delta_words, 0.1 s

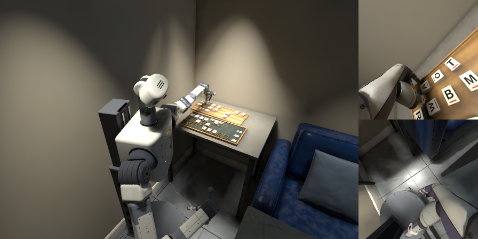R 75 1049 653, -65 62 43, 71 70 8, 96, tips 15 -12 123, 21 106 124, 4 106 125, -13 107 122, -28 104 102. L 252 856 1633, -9 98 18, -63 8 -77, 21, tips 15 -21 124, 15 -72 125, 6 -43 74, -10 -40 66, -21 -39 60. Base. Camera 1672, -1 54 84, 100 2 0

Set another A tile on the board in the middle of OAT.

R right 0 tipaway 0 L right 7 down 13 away 10 tipaway 2 close 1t500500500i500501500m500500500r500500500l500500500 B500500500
